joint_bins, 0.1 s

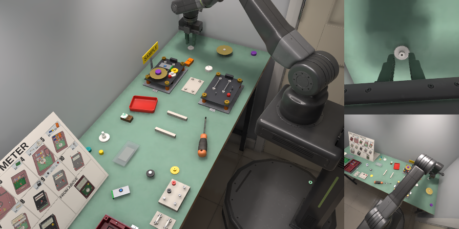R joints 12 68 52 0 61 68, 703 -204 37, 0 0 -100, -99 -17 0, 25. Torso joints 492. Base. Camera -84 889 947, 45 -51 -73, -79 -61 -5

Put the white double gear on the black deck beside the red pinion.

128 130 128 128 127 128 60 128 128 128 128
